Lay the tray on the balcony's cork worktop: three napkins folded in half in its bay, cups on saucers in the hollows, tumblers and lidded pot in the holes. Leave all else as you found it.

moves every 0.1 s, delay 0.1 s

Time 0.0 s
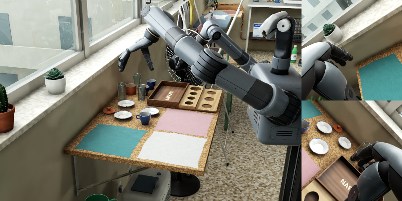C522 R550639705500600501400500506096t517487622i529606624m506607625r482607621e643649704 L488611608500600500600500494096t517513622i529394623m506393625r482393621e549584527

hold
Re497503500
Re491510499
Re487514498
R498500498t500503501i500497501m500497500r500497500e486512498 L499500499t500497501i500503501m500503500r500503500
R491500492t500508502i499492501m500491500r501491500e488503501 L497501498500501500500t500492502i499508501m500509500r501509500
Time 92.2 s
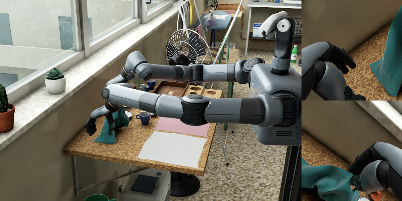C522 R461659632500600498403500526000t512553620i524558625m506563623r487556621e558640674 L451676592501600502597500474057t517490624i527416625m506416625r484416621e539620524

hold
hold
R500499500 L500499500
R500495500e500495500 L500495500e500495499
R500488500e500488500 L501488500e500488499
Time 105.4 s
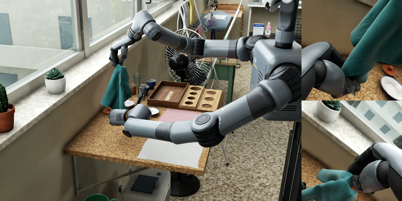C522 R469615629499600499404500526000t512553620i524558625m506563623r487556621e556608674 L469673618505556583600500494000t517462625i524451624m506453625r487452621e549632513

hold
hold
hold
hold
hold
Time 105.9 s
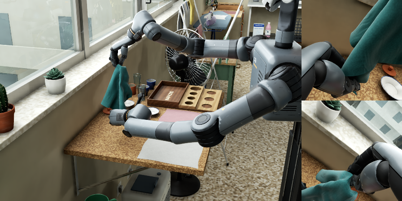C522 R469615629499600499404500526000t512553620i524558625m506563623r487556621e556608674 L469673618505556583600500494000t517462624i524451624m506454624r487452621e549632513

hold
hold
hold
L499496497499500500500
L498491493497500500500
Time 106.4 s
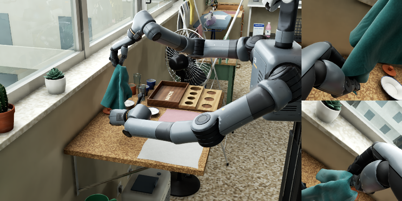C522 R469615629499600499404500526000t512553620i524558625m506563623r487556621e556608674 L469673618505556583600500494000t517462624i524451625m506454624r487452621e549632513

R501500500 L498486490495501500500
R501501500499500500500 L498483487494502500500
R501501500 L498481486494502501500
R502501499 L498480487493502501500
R502501499 L498480488492502501500
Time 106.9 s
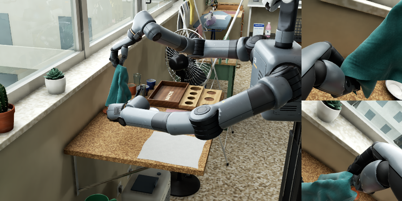C522 R469615629500600498403500526000t512553620i524558625m506563623r487556621e557608675 L468665612506564577600500492000t517462624i524451625m506454624r487452621e546623507

R502501501 L499480488491502501500
R502502502499500500500 L499480488491502501500
R503502501 L499480488491502501500
R504503501499500501500 L499479488490502501500
R504503502 L499479488490502501500
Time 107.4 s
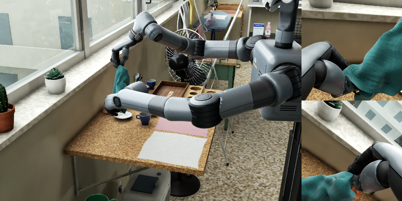C522 R471617629499600497403500526000t512553620i524558625m506563623r487556621e558610676 L467654604507577563599501489000t517461624i524451625m506454624r487452621e544609502

R504503503 L499479489490502501500
R504503502499500500500 L500479490490502501500
R504504502 L500479490491502501500
R504504502 L500479490491502501500
R505503502499500500500 L501478492490502501500
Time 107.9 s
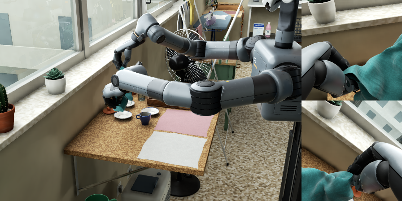C522 R473619630499600496403500526000t512553620i524558625m506563623r487556621e560612678 L467643597507587549599500485000t517461624i524450625m506454624r487452621e544599501

R505503503 L501478493490502501500
R504504503e506501507 L502479495491502502500
R504504503499500500500 L502479497491502502500e500478505
R505504502 L502478497491502502500e499480507
R505504503499500500500 L502477497492503502500e500485505
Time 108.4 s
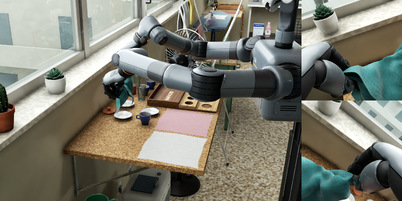C522 R475621631499600494403500526000t512553620i524558625m506563623r487556621e562613681 L467631594505594532598501482000t517461624i524450625m506455624r487452621e544588503

R505505503 L503477497492503501500e500485506
R504505502499500501500 L503477497491502501500
R504505502 L503477499491502502500
R505505503499500500500 L503478499492503502500
R505504503 L502479499493503502500
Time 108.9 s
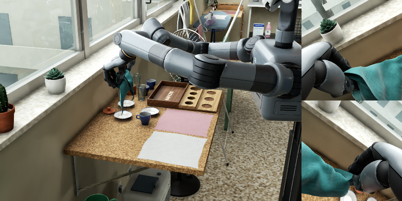C522 R478623633498600492403500526000t512553620i524558625m506563623r487556621e565615684 L469619592504598517597500477000t517461624i524450625m506455624r487452621e544580507

R504504502499500500500 L502481499493502502500
R503503501 L502486500495501501500
R502502501 L502490500496501500500
R501501501 L501495500
hold
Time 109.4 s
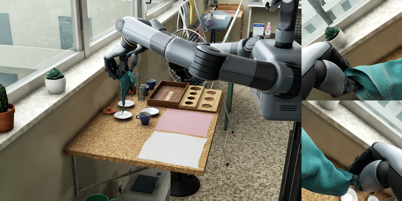C522 R479625634498600491403500526000t512553620i524558625m506563623r487556621e567616685 L469612592503600509597500475000t516461624i524450625m506455623r487452621e544576510

hold
hold
hold
hold
hold
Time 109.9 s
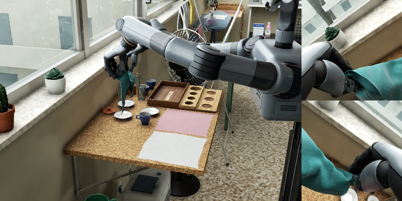C522 R479625634498600491403500526000t512553620i524558625m506563623r487556621e567616685 L469613592503600509597500475000t516461624i524450625m506455623r487452621e544576510

hold
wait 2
Rt508521488i498480491r500501500
Rt505505497i499493497m500503501r499510501
Rt502474505i502517501m500519502r498524502
Rt503455505i503529501m500526502r497535500
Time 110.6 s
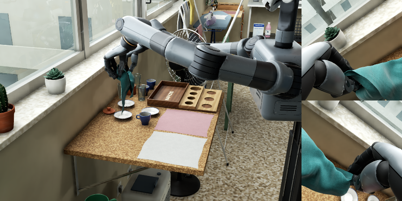C522 R479625634498600491403500526000t512553620i524558625m506564623r486561622e567616685 L469613592503600509597500475000t516461624i524450625m506455623r487452621e544576510

Rt503448503i503536499
Rt503464499i502524498m500516499
Rt502483498m500508499r499506499
Ri500503500
hold
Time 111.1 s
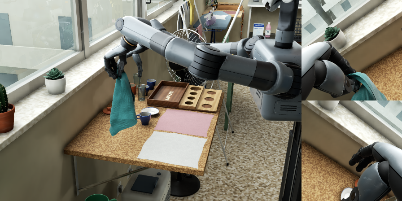C522 R479625634498600491403500526077t517500623i528594624m506593624r483593621e567616685 L469613592503600509597500475000t516461624i524450625m506455623r487452621e544576510

hold
hold
hold
hold
hold
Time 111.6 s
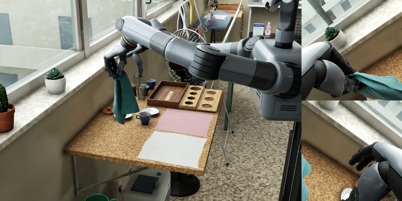C522 R479625634498600491403500526078t517500623i528594625m506594624r483594621e567616685 L469613592503600509597500475000t516461624i524450625m506455623r487452621e544576510

hold
hold
hold
hold
hold
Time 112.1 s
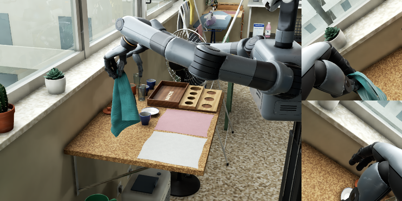C522 R479625634498600491403500526078t517500623i528594625m506594624r483594621e567616685 L469613592503600509597500475000t516461624i524450625m506455623r487452621e544576510

hold
hold
R503499506497500501500 L501496502
R506498512494500502500 L501492503
R508497518491500502500 L502487506500501501500
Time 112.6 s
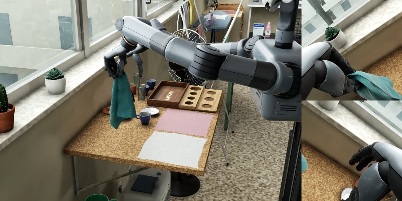C522 R480625635497599489403500526078t517500623i528594625m506594624r483594621e570617688 L469612592503600509597500475000t516461624i524450625m506455623r487452621e544575510

R509498521489500503500 L503485507
R509500518488500504500 L502486507
R508503512487500504500 L502489506
R506507508486500503500 L502491506
R505511507485500503500 L501492506
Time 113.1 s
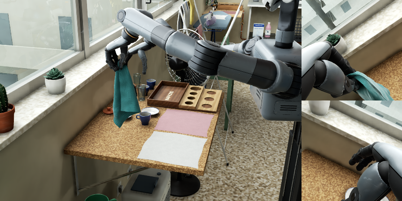C522 R484625643491594467403499526078t517500623i528594625m506594624r483594621e582624695 L470605596502600509596500474000t516461624i524450625m506455623r487452621e544572514

R505516507485501504500 L501492506
R505519506485501504500 L502493506
R504520504486500504500 L502495505
R503520502488500503500 L502497504
R502516501492500502500 L501498503
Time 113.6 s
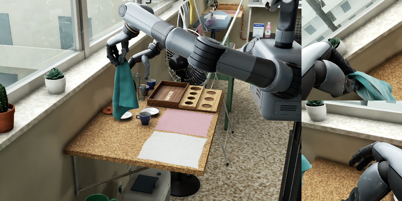C522 R486634645485581443403500526078t517500623i528594625m506594624r483594621e595635696 L471602599502600509597500474000t516461624i524450625m506455623r487452621e544571517

R502512500494500502500
R501506500 L500500500
hold
hold
hold
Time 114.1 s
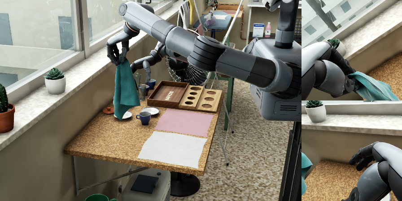C522 R486638645483576438403500526078t517500623i528594625m506594624r483594621e598638695 L471601600502600509597500474000t516461624i524450625m506455623r487452621e544571517

hold
hold
hold
hold
hold
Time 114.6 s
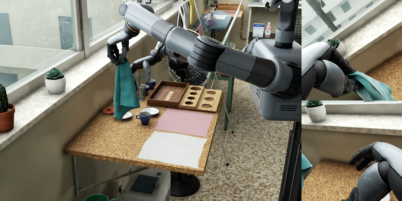C522 R486638645483577438403500526078t517500623i528594625m506594624r483594621e598638695 L471601600502600509597500474000t516461624i524450625m506455623r487452621e544571517

hold
hold
hold
R500499498499502501500t500503500i500499500m500499500 L500499501500497500500
R499496496498505501500t500508500i499493500m500493500r501494500 L499499501500494500500
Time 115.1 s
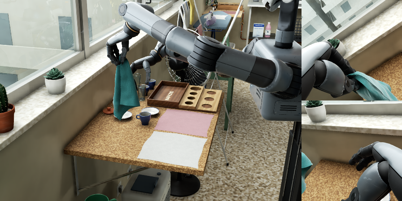C522 R486638645483576438404500526078t517500623i528594625m506594624r483594621e598639695 L471601599502600509597500474000t516461624i524450625m506455623r487452621e544571517

R499494493497508502500t500514500i499488500m500488500r501489500 L499499501499491500500
R498492492497510503500t500513500i499488500m500488500r501489500 L498499502499489500500
R498492492497510503500t500503500i500499500m500499500r501494500 L498499502500488500500
R498492491496510503500t501513499i500494500m500497500r500494500 L498499502500487500500
R498492490496510503500t500502500i500496500m500496500r500496500 L498499502500487500500
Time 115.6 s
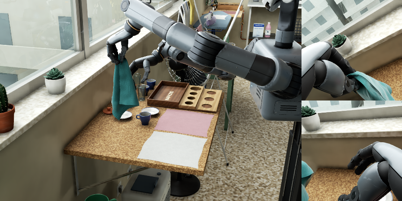C522 R485634642469572438409497542055t517512623i527584625m506583624r484582621e597643692 L470601600500600509600500493000t516461624i524450625m506455623r487452621e545568522

R498492491496511503500t500509500i499493500m500496500 L497498501500487500500
R498492491497511504500t499497501i500499500m500499500 L497499502500488500500
R498492490497510504500i500499500m500499500 L497499502500488500500
R498492491496510503500t500496500 L498499502500487500500
R498493491496510503500 L498498502500487500500
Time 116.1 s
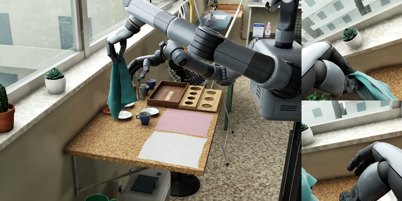C522 R483629637453565440419496559046t517516624i526578625m506579624r485579621e595648686 L468600601498600509599500517000t516461624i524450625m506455623r487452621e545565530

R498492491496510503500e491506489 L498498502499487500500
R498492490496511503500e490505489 L498499502499487501500
R497492491497511503500 L497499502500488501500
R497492490497510503500 L497498502500488500500
R497492490496510503500 L498499501500487500500
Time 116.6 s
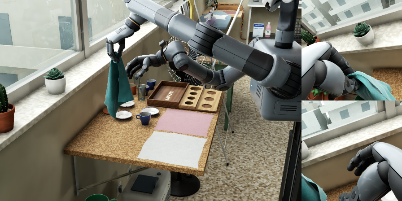C522 R482625633439558446432496573046t517515623i526578625m506579624r485579621e590651681 L467600602496600508593501538000t516460624i524450625m506455623r487452621e546565537

R498493491496510503500 L498499502500487500500
R498492490497510503500 L498499502500488500500
R498492490497511503500 L498499502500488500500
R497493491497510503500 L498499502500488500500
R497494492497508503500 L498499502500490500500
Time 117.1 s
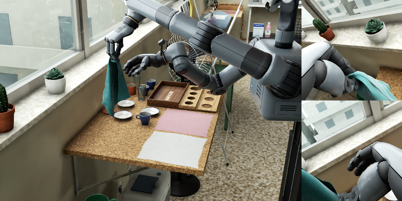C522 R480620628425551457449499586046t517515623i526578625m506579624r485579621e583653671 L465599603495600507580500560000t516460624i524450625m506455623r487452621e549566552

R498495495498506502500 L499499501499493500500
R500497497499504501500 L499499501499495501500
R500498498499502501500 L500499500500497501500
hold
hold
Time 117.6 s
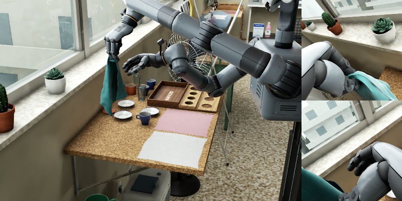C522 R479618626420547462457500590046t517515623i526578625m506579624r485579621e580653667 L465599604493600506573501568000t516460624i524450625m506455623r487452621e551568558

hold
hold
hold
hold
L500500500
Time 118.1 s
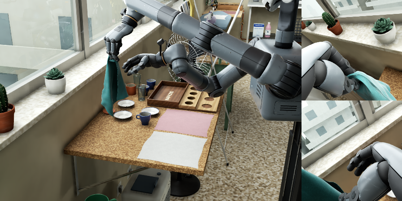C522 R479618626421547461456500590046t517515623i526578625m506579624r485579621e580653667 L465599604493600506573501568000t516460624i524450625m506455623r487452621e551568558

hold
hold
hold
hold
hold
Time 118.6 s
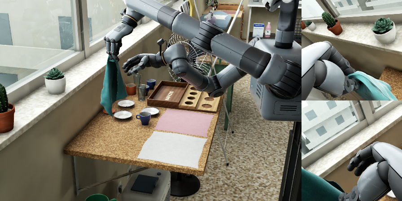C522 R479618626421547461456500590046t517515623i526578625m506579624r485579621e580653667 L465599604493600506573501568000t516460624i524450625m506455623r487452621e551568558

hold
hold
hold
hold
hold
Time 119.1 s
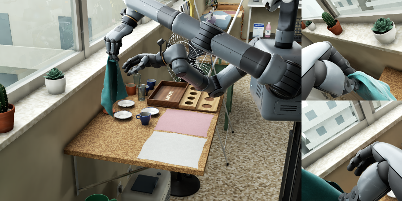C522 R479618626421547461456500590046t517515623i526578625m506579624r485579621e580653667 L465599604493600506573501568000t516460624i524450625m506455623r487452621e551568558

hold
hold
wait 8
R498499500t500504500i500496500m500496500r500496500
R496499501t500510500i499490500m500491500r501490500
R494499501t500512500i499488500m500488500r501488500
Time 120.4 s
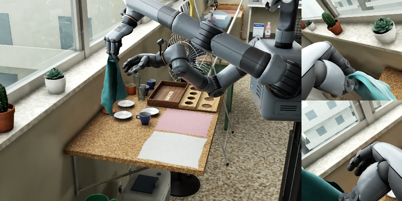C522 R478618626421547462456500590043t517517624i526576625m506577624r485577621e580653667 L465599604493600506573501568000t516460624i524450625m506455623r487452621e551568558

R492498501t500503500i500498500m500499500r501494500
R491498501t501513497i499493498m500497499r500495500e494495501
R491499500t500502500i500498500m500497500e494495502
R492499500t500502500
R492500500t500496501i500502500m500499500
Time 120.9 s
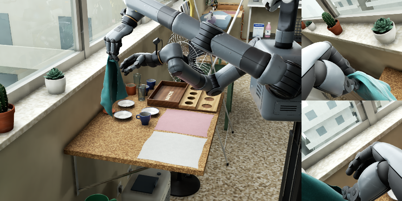C522 R474618626421547461456500590020t517530623i525565624m506568624r486566621e577651667 L465599604493600506573501568000t516460624i524450625m506455623r487452621e551568558

R492500499t501510497i499494498m500498499
R493502498t500500501i500499500m500499500
R494503497t500505499i500497500m500498500
R495504497t501509498i500494499m500496500
R496503498t500497501i500502501m500500501
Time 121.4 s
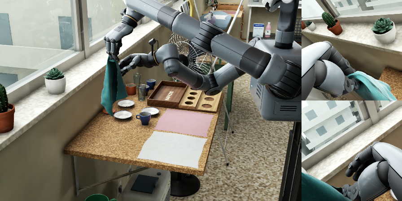C522 R470619625421547461456500590016t517532623i525563624m506565624r486566621e575651666 L465599604493600506573501568000t516460624i524450625m506455623r487452621e551568558

R497502499i500503501
Rm500502500
Ri500502500
hold
hold
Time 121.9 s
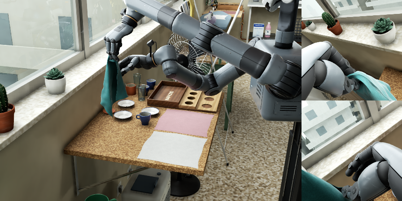C522 R469620625421547461456500590020t517529624i525565625m506565624r486566621e575651665 L465599604493600506573501568000t516460624i524450625m506455623r487452621e551568558

hold
hold
hold
hold
hold
hold
